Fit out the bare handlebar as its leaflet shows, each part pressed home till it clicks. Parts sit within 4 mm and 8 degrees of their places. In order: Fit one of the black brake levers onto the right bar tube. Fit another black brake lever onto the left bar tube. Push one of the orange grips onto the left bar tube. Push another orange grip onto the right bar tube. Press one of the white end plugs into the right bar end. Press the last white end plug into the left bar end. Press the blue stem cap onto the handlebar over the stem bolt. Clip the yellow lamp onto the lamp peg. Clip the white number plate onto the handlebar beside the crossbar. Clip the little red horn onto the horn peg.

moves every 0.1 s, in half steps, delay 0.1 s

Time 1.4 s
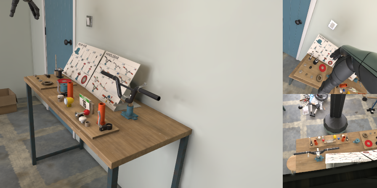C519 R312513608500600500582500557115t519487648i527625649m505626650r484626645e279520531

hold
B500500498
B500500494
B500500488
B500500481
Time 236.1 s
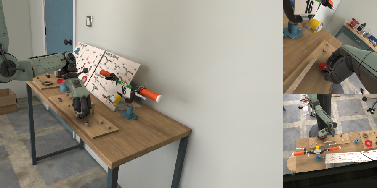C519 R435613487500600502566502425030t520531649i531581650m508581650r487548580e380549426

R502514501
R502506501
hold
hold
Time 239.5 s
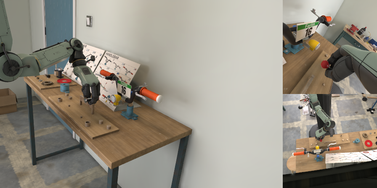C519 R448594487502600504569501428010t519540648i531568650m507571649r487552567e383549429

R574436507t504531487i497484493
R574436507500498496500
R576438509500496496500
R577440510
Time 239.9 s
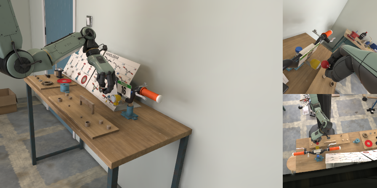C519 R463582489505600504571500429010t519541648i531568650m509571649r487552567e390547437

R581444512
R582448514498500499500
R584452515497500501500
R588458516497500503500
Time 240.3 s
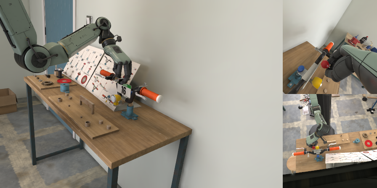C519 R483567492505600503572498430009t519541648i531568650m509571649r487552567e402542447

R592466516497500503500
R594472517497500503500
R576490514
R543512510500500500500
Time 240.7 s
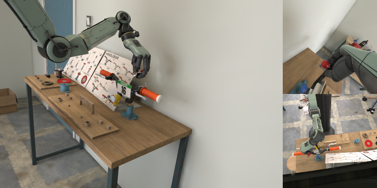C519 R503560495502600500572499430009t519541648i531568650m509571649r487552567e418532458

R518522505
R502518501
R498510499
hold
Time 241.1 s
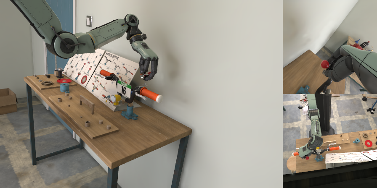C519 R509563496501600500572499430009t519541648i531568650m509571649r487552567e422530459

hold
hold
hold
R500502500500504500500
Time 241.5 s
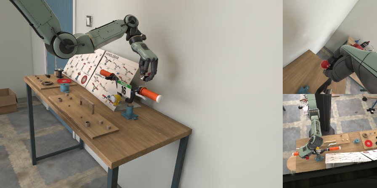C519 R509563496501600500572499430009t519541648i531568650m509571649r487552567e422530459

R500506500499508502500
R499510502499506504500
R499510502499504502500
R500510500
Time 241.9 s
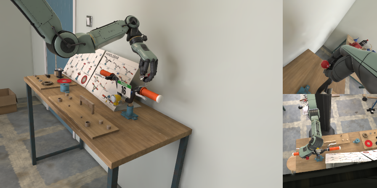C519 R509565496500600500569500428009t519541648i531568650m509571649r487552567e423529460

R500508500
R500510500
R500510500t505531487m498485493
R500510500
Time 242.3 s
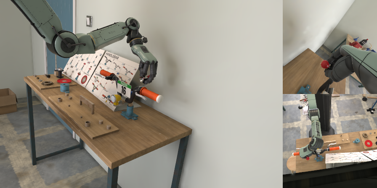C519 R509567497500600500568500427009t519541648i531568650m509571649r487552567e423529460

R500510500
R500510500
R500512500t504528489i497487495m500487495
R500516500t505531487i497485494m500486494
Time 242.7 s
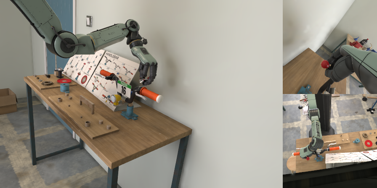C519 R509569497500600500568500427009t519541648i531567650m507571649r487552567e422529460

R500520500
R498524499
R498528499
R500532500
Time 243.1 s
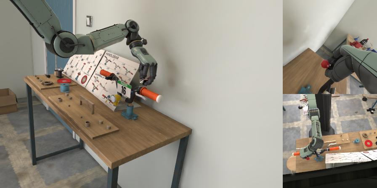C519 R509569497501600500568499427009t520541648i531567650m508571649r487552567e422529460

R504502501499500502500
R502502501t504531487
hold
hold
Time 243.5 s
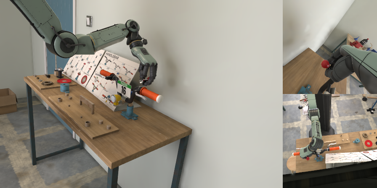C519 R509569497500600500568500427009t520541648i531567650m508571649r487552567e422529460

hold
hold
R500498500
R500492500
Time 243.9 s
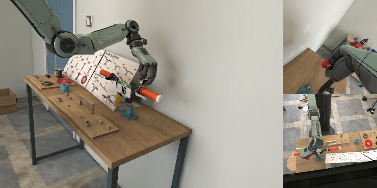C519 R509569497500600500568500427009t520541648i531567650m508571649r487552567e422529460

R500492500t503528489i497486494m499487494
Rt503529488m499486493
Rt504531488i496485494m499485493
Rm500485493
hold
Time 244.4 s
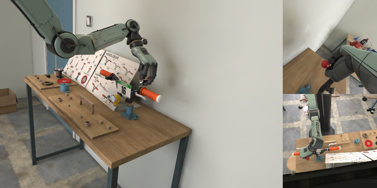C519 R509569497500600500568500427009t520541648i531568650m507571649r487552567e422529460

hold
Rt503523491i498488495m499488495
R499496497t501508498i499496499m499496499
R498498499t500499500i499500500m499500500
R498500499i500501500m500501500
hold
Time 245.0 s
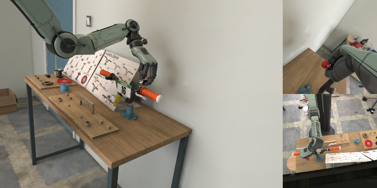C519 R509569497500600500568500427012t519539649i530569651m507572650r487552567e422529460

Rt500500499i500500499m501501499
Rt500498499i500502499m500503499
Rt500494500i500509500m500507500r500499504
Rt500492500i500512499m500508500r500498506
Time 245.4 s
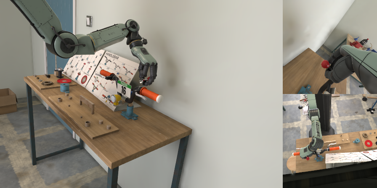C519 R509569497500600500568500427017t519537648i530572650m508575649r487552567e422529460

Rt500495501i500509500m500505501r500499506
R500494500i500503500m500501500r500499507
R502458501499500502500r500499506
R502422501i500498500r500499505
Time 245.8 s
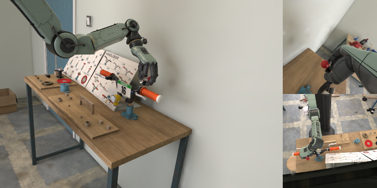C519 R509567497500600500568500427031t519531649i530582650m508581650r487549576e422529460

R500424500
R500446500
R500466500
R500482500
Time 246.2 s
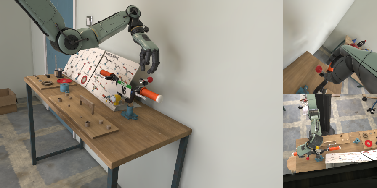C519 R509552497500600500568500427030t519531649i530580650m508581650r487549579e425526462

hold
hold
hold
R499470497508500490500t501497500i500504500m501504500
R497442497515500482500t501493500i500508500m501507500
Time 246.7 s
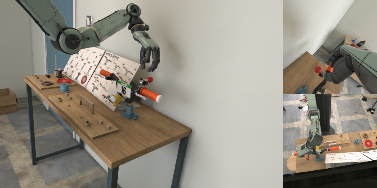C519 R509551497500600500568500427030t519531649i530580650m508581650r487549579e426526463

R497444497515500484500t500491500i500509500m500509500
R497460497511500489500
R499478497507500494500
R502490501503500497500i500501500
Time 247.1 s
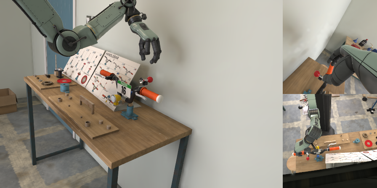C519 R509540496511599510568500427048t519523649i530589650m508590650r487549579e424528461

hold
hold
hold
hold
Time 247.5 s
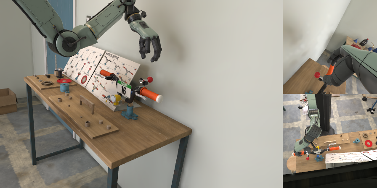C519 R509539497512599511568500427050t519522649i530590650m508591650r487549579e424528461

hold
hold
hold
hold
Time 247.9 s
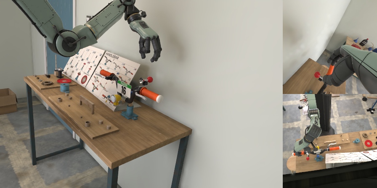C519 R509539497512599511568500427050t519522649i530590650m508591650r487549579e424528461

hold
hold
hold
hold
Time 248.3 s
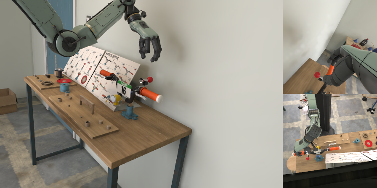C519 R509539497512599511568500427050t519522649i530590650m508591650r487549579e424528461

done
